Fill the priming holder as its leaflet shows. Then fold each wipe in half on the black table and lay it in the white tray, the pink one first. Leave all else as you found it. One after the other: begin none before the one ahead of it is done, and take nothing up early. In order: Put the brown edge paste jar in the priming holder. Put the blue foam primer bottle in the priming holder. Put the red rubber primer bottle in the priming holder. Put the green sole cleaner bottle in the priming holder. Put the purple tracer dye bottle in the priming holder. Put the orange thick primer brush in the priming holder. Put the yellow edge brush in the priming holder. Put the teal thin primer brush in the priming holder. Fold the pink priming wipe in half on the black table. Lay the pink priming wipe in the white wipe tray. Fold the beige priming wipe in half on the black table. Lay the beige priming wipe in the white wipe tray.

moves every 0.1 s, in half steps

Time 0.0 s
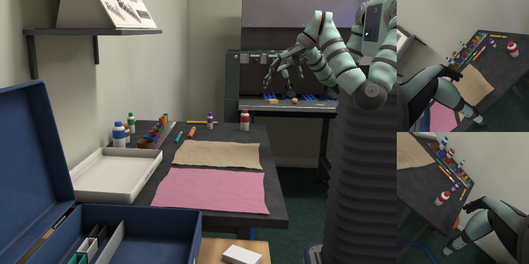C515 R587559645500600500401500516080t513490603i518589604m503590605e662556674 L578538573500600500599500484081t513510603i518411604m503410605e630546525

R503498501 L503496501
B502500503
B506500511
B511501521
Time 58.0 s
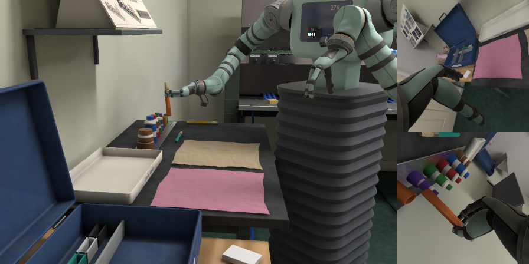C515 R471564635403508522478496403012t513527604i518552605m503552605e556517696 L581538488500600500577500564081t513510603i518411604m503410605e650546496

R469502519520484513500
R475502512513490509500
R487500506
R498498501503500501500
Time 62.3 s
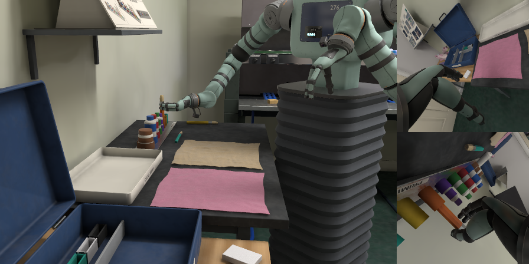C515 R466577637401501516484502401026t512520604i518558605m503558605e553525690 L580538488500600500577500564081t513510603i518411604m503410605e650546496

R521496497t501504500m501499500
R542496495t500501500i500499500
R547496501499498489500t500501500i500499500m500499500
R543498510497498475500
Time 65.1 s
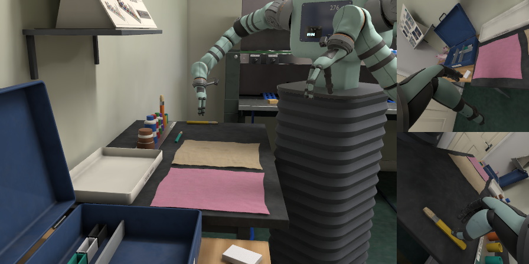C515 R508589659499600500497500400021t513522604i518556605m503556605e555496703 L580538488500600500577500564081t513510603i518411604m503410605e650546496

R521518501
R506506499
hold
hold
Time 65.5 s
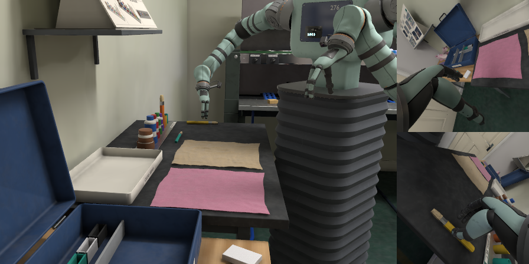C515 R510592659499600500497500400021t513522604i518556605m503556605e556498703 L581538488500600500577500564081t513510603i518411604m503410605e650546496

hold
hold
R504512498499500498500
R504528500499502498500
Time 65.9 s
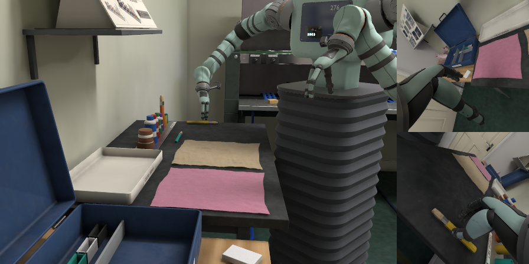C515 R511595659500600500497500400021t513522604i518556605m503556605e556499703 L581538488500600500577500564081t513510603i518411604m503410605e650546496

R503532501
R502528499500502500500
R502514499
R502502499
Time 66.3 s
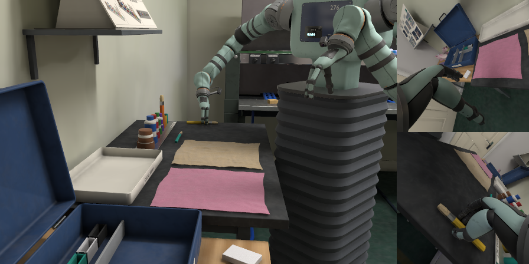C515 R511600659500600500495500400021t513523604i518556605m503556605e556505701 L581538488500600500577500564081t513510603i518411604m503410605e650546496

hold
hold
R502498499t500502500i500497500m500497500
Rt500504500i500495500m500495500
Rm500495500
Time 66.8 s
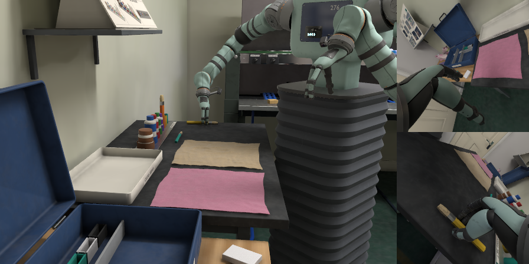C515 R511600659500600500495500400019t512523605i518555606m503554605e556504701 L581538488500600500577500564081t513510603i518411604m503410605e650546496

R500498500t500505500i500494500m500495500
Rt500505500i500493499m500495500
hold
Rt500504499i499497499m500499499
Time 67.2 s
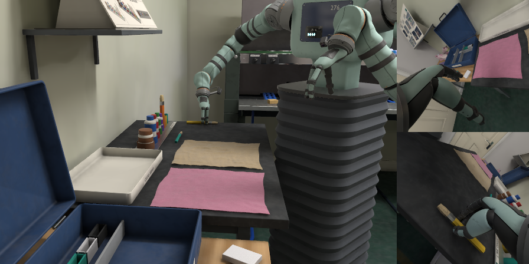C515 R511599659500600500495500400010t513527605i518550606m503550606e556505701 L581538488500600500577500564081t513510603i518411604m503410605e650546496

Rt501509497i499495498m501497498
Rt501513495i499492497m501496497
R502498499
Rt501513495i500491497m500494498
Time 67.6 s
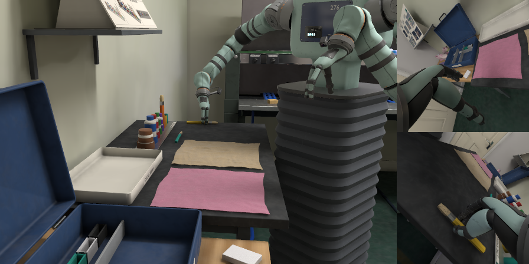C515 R511600659500600500495500400009t513528604i518550605m504550605e556505701 L581538488500600500577500564081t513510603i518411604m503410605e650546496

Rt501513496
hold
R502494499
R502484499496504497500e506498504
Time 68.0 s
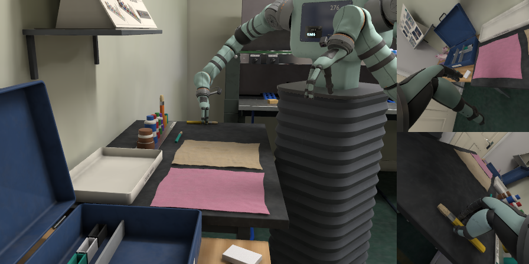C515 R511599659500600500495500400009t513528604i518549605m504549605e556504701 L581538488500600500577500564081t513510603i518411604m503410605e650546496

R500472500492508493500e512496505
R499460503486514489500
R497452504480518486500
R493454504479520484500
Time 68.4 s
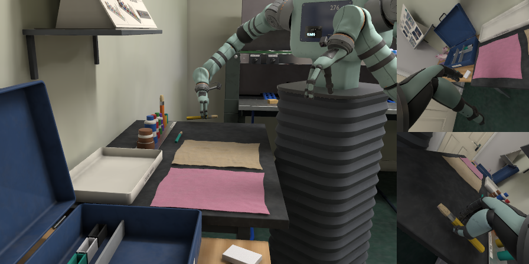C515 R510592660508599489485490402009t513528604i518549605m504549605e559503703 L581538488500600500577500564081t513510603i518411604m503410605e650546496

R489458501478522482500
R487462500476522483500
R485464501477522485500
R484466499478522482500
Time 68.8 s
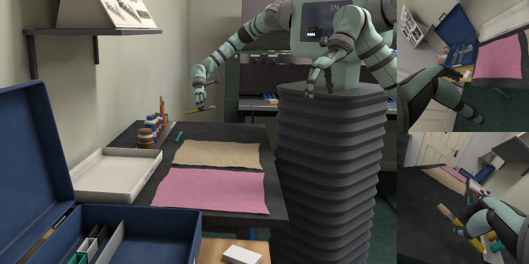C515 R507583660517594470467477409009t513528604i518549605m504549605e561503703 L581538488500600500577500564081t513510603i518411604m503410605e650546496

R484470499478520482500
R481474498477520485500
R481474498477522485500
R480476496478522482500
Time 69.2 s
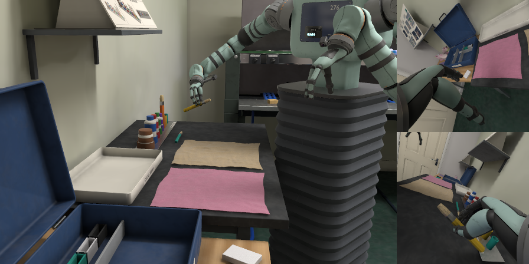C515 R503577659522584450449467421009t513528604i518549605m504549605e561506702 L581538488500600500577500564081t513510603i518411604m503410605e650546496

R480478496478522482500
R479482497479522484500
R478482495479522484500
R478484495477522485500
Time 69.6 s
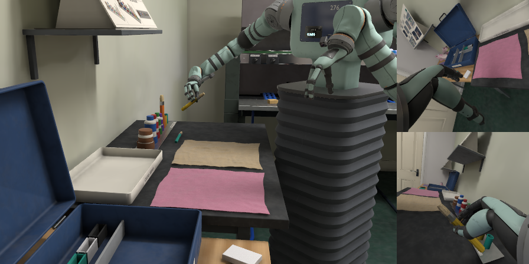C515 R499574658524573435434463435009t513528604i518549605m504549605e560510701 L581538488500600500577500564081t513510603i518411604m503410605e650546496

R478484495477520485500
R478486495479520484500
R477488494478522482500
R477488494478522482500i499493498
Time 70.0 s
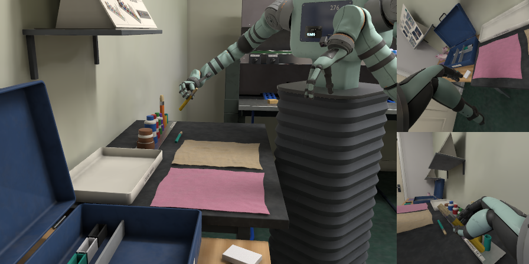C515 R492570656520555419418463456009t513528604i518549605m504549605e560515699 L581538488500600500577500564081t513510603i518411604m503410605e650546496

R475488494479522484500
R474490493477522485500
R473490491477522485500
R474492493479522484500
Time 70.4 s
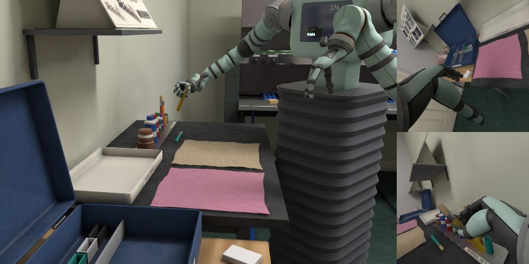C515 R486568655511537408408469476009t513528604i518550606m504549605e560519696 L581538488500600500577500564081t513510603i518411604m503410605e650546496

R473494491478522482500
R471494490478522482500
R469494491479522484500
R468496489479522484500
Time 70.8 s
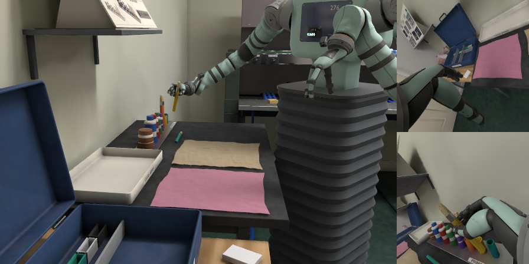C515 R478566653499520402402480497009t513528604i518550606m504549605e561524694 L581538488500600500577500564081t513510603i518411604m503410605e650546496

R465496488479522484500
R463498487479522484500
R462500485480520486500e497528477
R467502487483516488500
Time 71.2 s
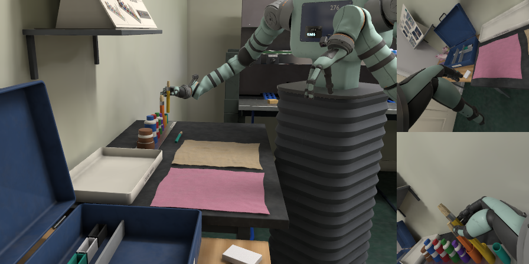C515 R469566650485504401401493515009t513528604i518550606m504549605e560529690 L581538488500600500577500564081t513510603i518411604m503410605e650546496

R475502490489512492500
R488500495496506495500
hold
R502496499
hold
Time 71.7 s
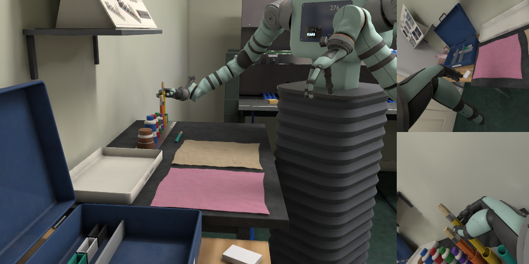C515 R465567649480500402402498520009t513528604i518550606m504549605e559531687 L581538488500600500577500564081t513510603i518411604m503410605e650546496

hold
R502502499501500502500
R502512499502500504500
R504520498
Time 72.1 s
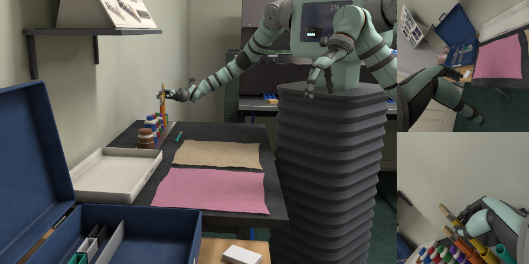C515 R465569649480500402402496520009t513528604i518550606m504549605e558532686 L581538488500600500577500564081t513510603i518411604m503410605e650546496

R504526498
R502528499
R502530499
R502530499
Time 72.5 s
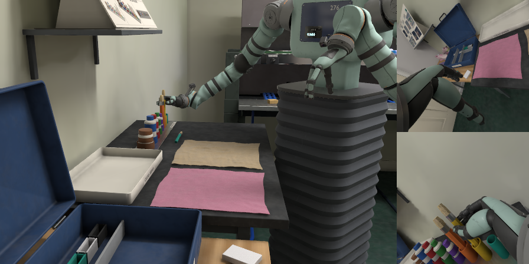C515 R466577649480500402402496520009t513528604i518550606m504549605e555536681 L581538488500600500577500564081t513510603i518411604m503410605e650546496

R502522499
R502510499
hold
hold
hold
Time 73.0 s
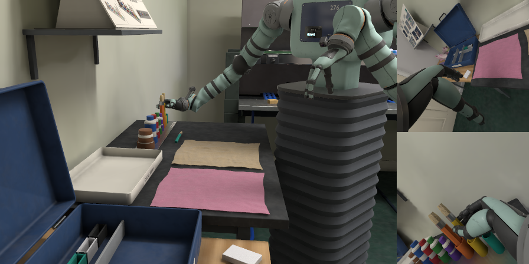C515 R466579649480500402402496520009t513528604i518550606m504549605e553537679 L581538488500600500577500564081t513510603i518411604m503410605e650546496

R502496499t500507498i500496499m500497499
Rt499500500i500499500m500499500
Rt500499500i500501500m500501500
Rt500499500i500502500m500502500
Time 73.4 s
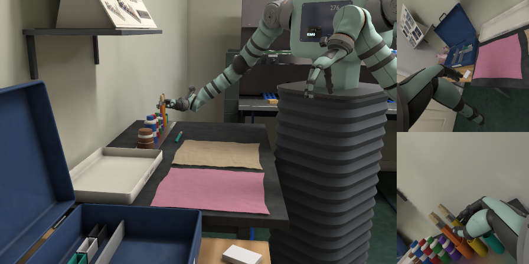C515 R465580649480500402402496520011t512526605i518551606m503550606e553537679 L581538488500600500577500564081t513510603i518411604m503410605e650546496

Rt500499500i500503500m500503500
Rt500498500i500503500m500503500
Rt500495500i500506500m500505500
Rt500496500i500504500
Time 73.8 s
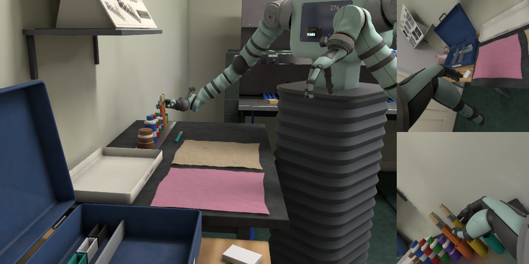C515 R466579649480500402402496520017t512524605i518555606m503554606e553537679 L581538488500600500577500564081t513510603i518411604m503410605e650546496

hold
hold
Ri500500499
hold
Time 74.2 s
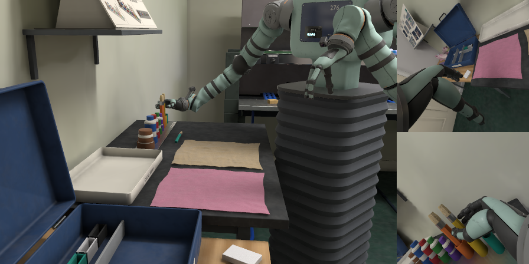C515 R465579649480500402402496520022t512522604i518557605m503557606e553537679 L581538488500600500577500564081t513510603i518411604m503410605e650546496

hold
hold
hold
hold
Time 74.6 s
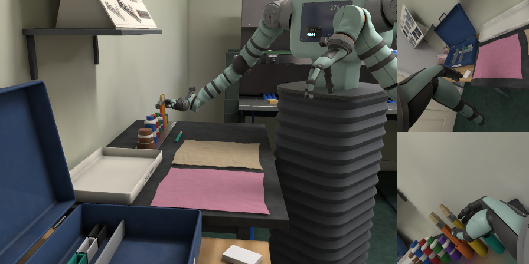C515 R465579649480500402402496520022t512521604i518557605m503557606e553537679 L581538488500600500577500564081t513510603i518411604m503410605e650546496

R507496523t500503500i500498500m500498499
R515496548503502501500i500499500
R523494565515506499500t501508498i499497499m500497499
R533492571529508495500t500501500i500501500m500500501
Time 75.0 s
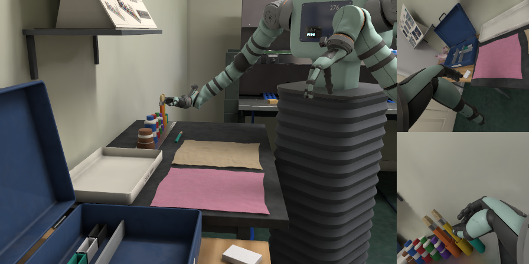C515 R469580660477509403403496523015t513526604i518555605m503554605e555535683 L580538488500600500577500564081t513510603i518411604m503410605e650546496

R550494547532510493500t500504499i500498500m500499500
R560496513534510492500t500498501i500500501
R553494481534508492500t500501500m500498499
R541496457534508492500t500497500m500500501
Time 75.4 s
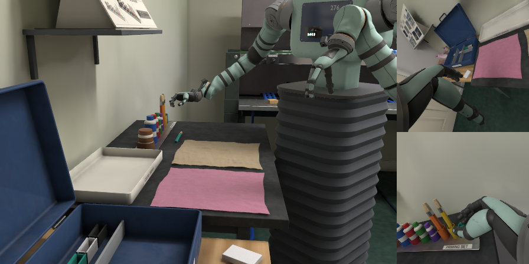C515 R480580662472535411404495528015t513526604i518555605m503554605e572526695 L581538489500600500577500564081t513510603i518411604m503410605e650546496

R530498447536506491500t500498500i500499500m500501500
R520498446535504490500m500501500
R514498446534504488500
R512500447534502488500
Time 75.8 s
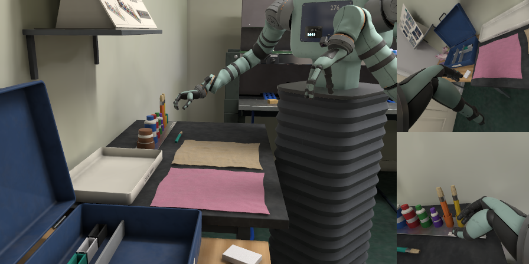C515 R484581650472560425405495531017t513525604i518554605m503554605e578522699 L581538488500600500577500564081t513510603i518411604m503410605e650546496

R509500446534500488500
R507500445534500488500e453472509
R504500445534498488500
R502500445537496489500
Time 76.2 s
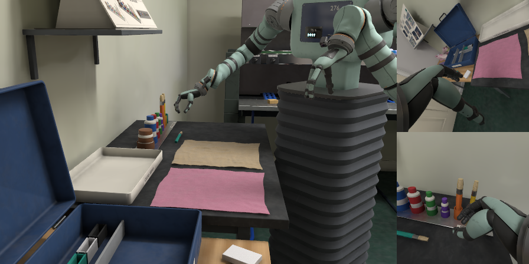C515 R486583639479579443404496529017t513525604i518554605m503555605e569517700 L581538488500600500577500564081t513510603i518411604m503410605e650546496

R502500445537496489500
R501502444534494488500
R499504443534492488500
R498504441535492490500
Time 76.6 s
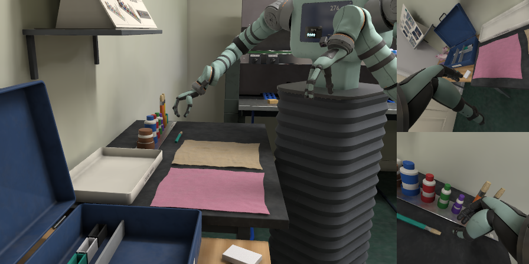C515 R486584628487592462403497525017t513525604i518554605m503555605e553516695 L581538488500600500577500564081t513510603i518411604m503410605e650546496

R497506439535492490500
R497508435535490490500
R494514429533488490500
R493518427531488491500e452546421
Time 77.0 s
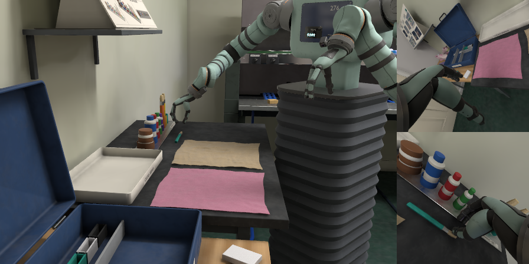C515 R485588613498599490401499515017t513525604i518554605m503555605e540525682 L580538488500600500577500564081t513510603i518411604m503410605e650546496

R496522442524490495500e465536433
R497522462514494497500
R498512483506498499500
R503500496
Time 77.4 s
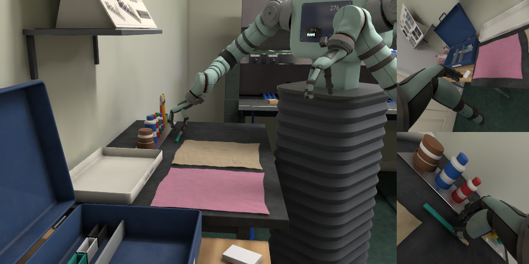C515 R484593606500600500401500511017t513525604i518554605m503555605e535531671 L580538488500600500577500564081t513510603i518411604m503410605e650546496

hold
hold
hold
hold
R500498500
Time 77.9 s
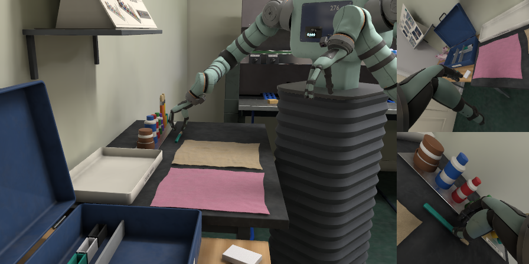C515 R484593606500600500401500511017t513525604i518554605m503555605e535531670 L581538488500600500577500564081t513510603i518411604m503410605e650546496

R501498502
hold
hold
hold
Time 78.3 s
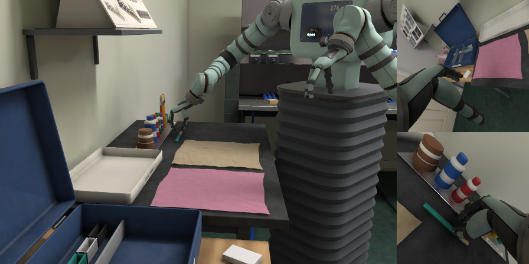C515 R484593606500600500401500512017t513525604i518554605m503555605e535531671 L581538488500600500577500564081t513510603i518411604m503410605e650546496

hold
R502512499
R503528501
R503530501
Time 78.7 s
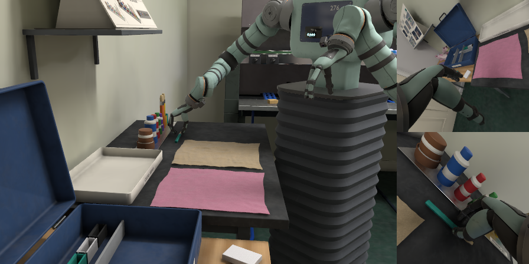C515 R484597606500600500401500512017t513525604i518554605m503555605e536533670 L580538488500600500577500564081t513510603i518411604m503410605e650546496

R503524501
R503512501500498500500
hold
R503500501
hold
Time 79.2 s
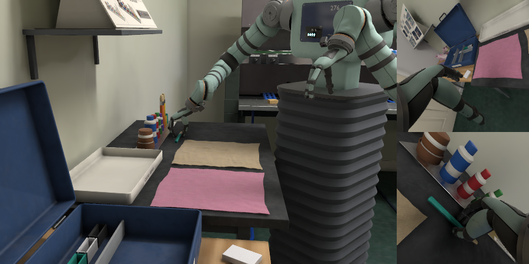C515 R484600606500600500401500511017t513524604i518554605m503555605e537534669 L581538488500600500577500564081t513510603i518411604m503410605e650546496

Rt500502500i500497500m500498500
Rt500504500i500495500m500495500
R503498501
Rt500504500i500494499m500495500
Rt500503500i500493499m500495500
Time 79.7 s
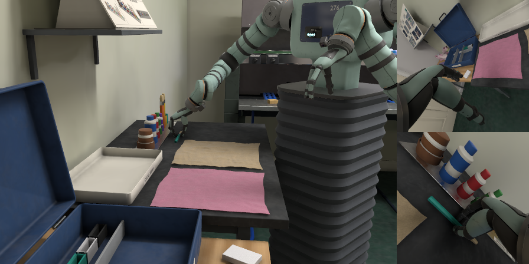C515 R483600606500600500401500511010t513528604i518551606m503550605e537534669 L580538488500600500577500564081t513510603i518411604m503410605e650546496

Rt500499500i500493499m500495500
Ri500496500m500501500
Rt500505499i500499499m500499499
Rt501510497i500498498m500498498
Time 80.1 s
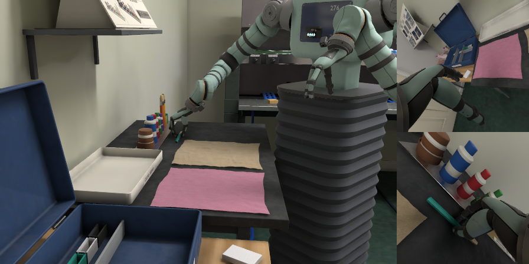C515 R483600606500600500401500511008t513527604i518547606m503548605e536534669 L581538488500600500577500564081t513510603i518411604m503410605e650546496

Rt501512497i499496498m500497499
Rt501510497
hold
Ri500494498
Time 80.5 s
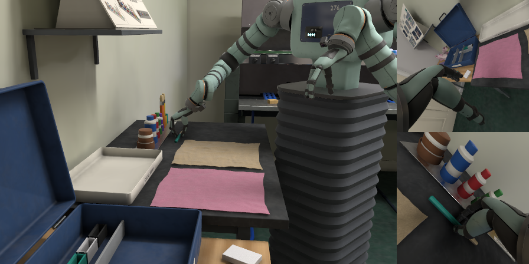C515 R484600606500600500401500511006t513529604i517548605m503548605e537534669 L581538488500600500577500564081t513510603i518411604m503410605e650546496

hold
hold
R503484501504496505500
R503468501507490510500
R505458506510484515500
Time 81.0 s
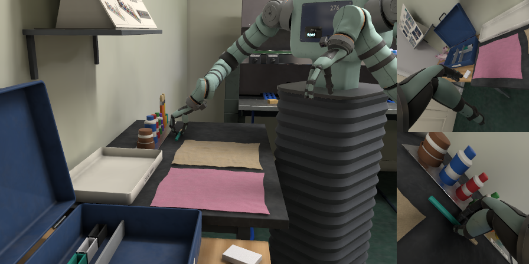C515 R484597606496600503400496507006t513529604i518548605m503548605e536533670 L580538488500600500577500564081t513510603i518411604m503410605e650546496

R510452515514480520500
R511454522517478521500e497468530
R510460524518476522500e495464531
R510466524518476522500
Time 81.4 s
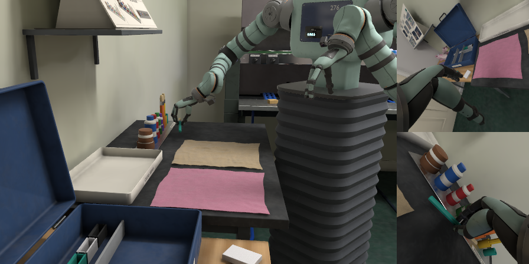C515 R485587610479597512403481489006t513529604i518548605m503548605e536526677 L581538488500600500577500564081t513510603i518411604m503410605e650546496

R510468524518476522500
R509470527518476522500
R509474527518476522500
R508476525517476521500
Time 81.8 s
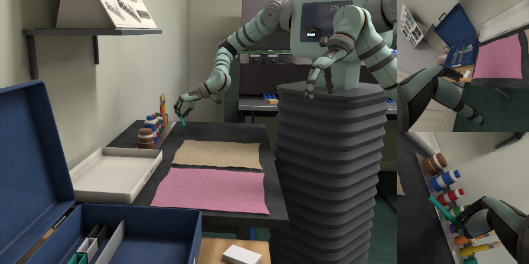C515 R486581616460589520411467467006t513529604i518548605m503548605e537519683 L580538488500600500577500564081t513510603i518411604m503410605e650546496

R508478525517476521500
R506478526518476522500i499495498m500496498
R507478528518476522500
R504480527516476523500e497460517
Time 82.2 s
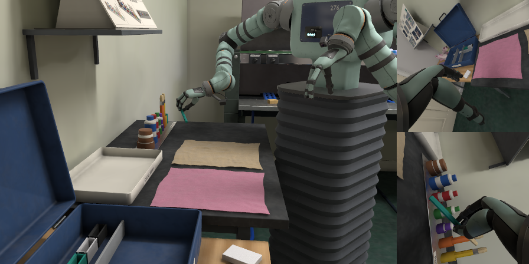C515 R486576622442578521426459447006t513529604i517548605m503548605e538511688 L581538488500600500577500564081t513510603i518411604m503410605e650546496

R504482527518476522500
R502482528518476522500
R503482530518476522500
R502484530518476522500
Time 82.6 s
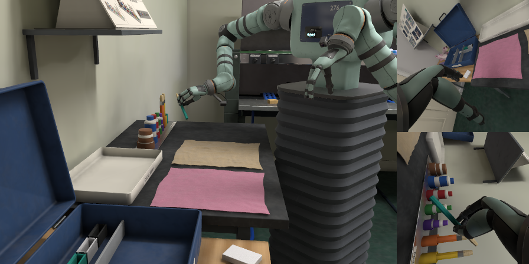C515 R486572628425564518445456429006t513529604i517548605m503548605e537502691 L580538488500600500577500564081t513510603i518411604m503410605e650546496

R501486529515476522500
R501484529516476523500
R499486530518478522500
R497486530518478522500
